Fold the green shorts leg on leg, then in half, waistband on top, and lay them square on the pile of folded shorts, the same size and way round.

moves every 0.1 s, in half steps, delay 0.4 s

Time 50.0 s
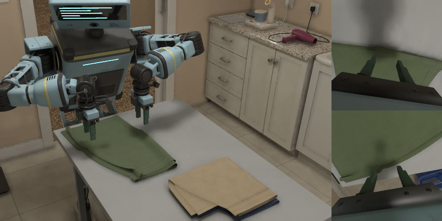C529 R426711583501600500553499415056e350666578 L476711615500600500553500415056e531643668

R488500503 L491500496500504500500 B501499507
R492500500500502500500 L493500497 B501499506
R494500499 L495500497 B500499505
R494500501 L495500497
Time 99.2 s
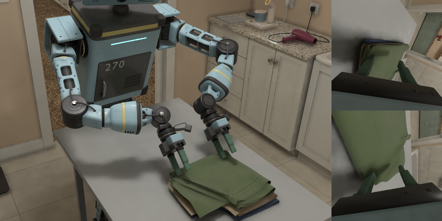C529 R519715529540567437537426444065e420671558 L562714555541566437536425445064e568648655

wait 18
R502498500 L500504502
R503496497 L502502500
R503496495 L504502499
R505496493 L503500497
R507498492 L505500495
R507498492 L506500490e496492491
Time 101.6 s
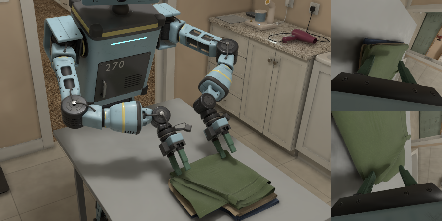C529 R519714529540567438537426444066e420671558 L562714555541566437536425445065e568648655

R506498490 L508500490
R506498489 L506500490
R506498490 L506498490
R505500493 L505498493
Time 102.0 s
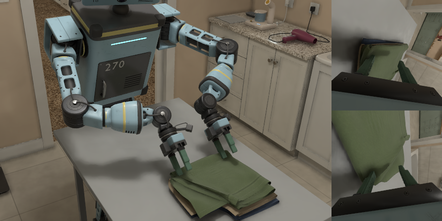C529 R520714527540567438537426444066e421670558 L563713554541567438537425444066e568647654

R503498493 L505496495
R501494496 L503494495
R502492498 L501490496
R502490498 L500488498
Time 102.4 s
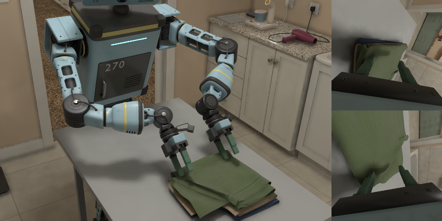C529 R521713526540567438537426444066e422670558 L564713552541567438537426444066e567647653

R502486498 L500486500
R500486500 L502488500
R500492500 L502492500
hold
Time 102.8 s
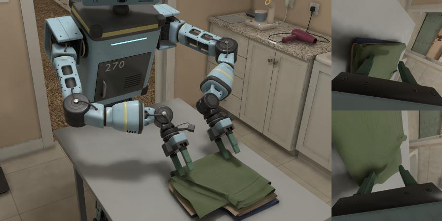C529 R521711525540567438537426444066e423669558 L564711552541567438537425444066e567646653

hold
hold
R498490502502500500500 L498490502502500500500
R498480502502500502500 L497480503502500502500
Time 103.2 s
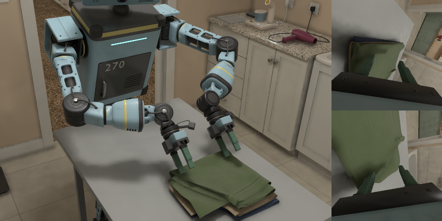C529 R521709525540567438537426444066e423668558 L565709551541567438537425444066e568645653

R497472505502500502500 L497472503503500503500
R495470507502500502500e498480492 L495472507
R495470507502500502500e498478490 L495472507502500502500
R496472509502500502508 L496472509502500502507
R490480510505500503500 L494476511504500501500
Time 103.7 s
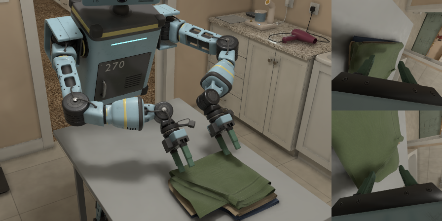C529 R521706525540568438537426443066e422666557 L564706552540568438537426444066e568642654

R490476510505500503508 L493476514505500503511
R486478511 L492478518
R481480516502500502508 L491482523503500503507
R478482519505500503500 L491482526505500503500
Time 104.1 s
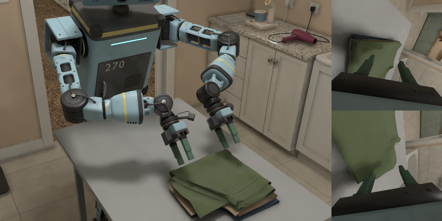C529 R520700527539569440538428442074e422663555 L563700554539569440538428442073e570638655

R476482522505500503507 L490480529504500501508e510478516
R472484522505500503500 L487484534504500501500e510478518
R469484525505500503507 L488484537505500503507
R467484528 L486484540505500503500
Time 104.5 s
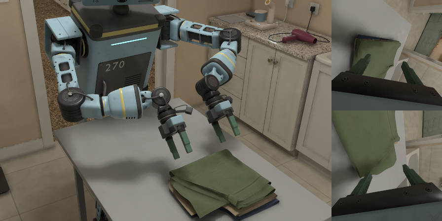C529 R516695530538572442539430440088e419661553 L561695558538572442540431440088e572635659

R464486530503500503508 L487486544505500503507
R462488531505500503500 L485488546
R463488528 L485490544503500503500
R475494518502502502500 L489494527
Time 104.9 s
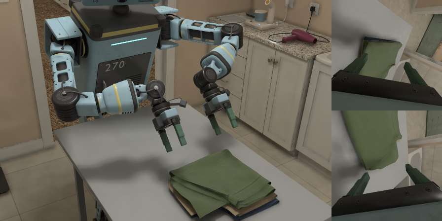C529 R510691536537574444541433438102e414660552 L559691566537574444541433438103e575631664

hold
L502500500
hold
hold
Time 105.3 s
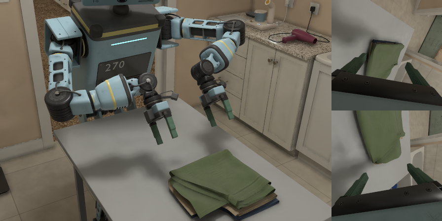C529 R502688542536576446542435436110e409660551 L556689576535576446542435436110e577629669

hold
hold
hold
hold
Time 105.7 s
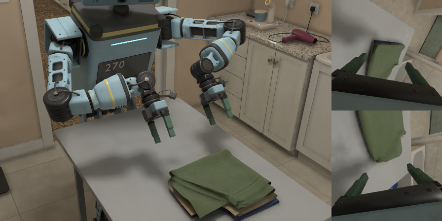C529 R502689542535577446542436436110e410660551 L556688576535576446542436436110e577629669

hold
hold
hold
hold
